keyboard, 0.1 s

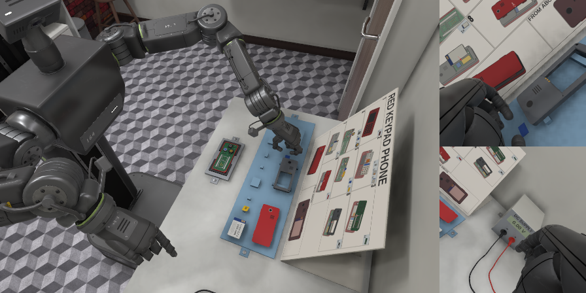R -169 521 187, 0 100 0, 93 0 -37, 61, tips 13 -11 103, 13 89 104, 5 37 63, -9 34 56, -18 33 50. L 153 733 541, -1 100 0, -92 -1 40, 12, tips 14 -22 90, 14 -57 92, 6 -37 62, -8 -34 55, -18 -33 50. Camera 760, -6 78 62, 100 7 0

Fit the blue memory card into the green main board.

-
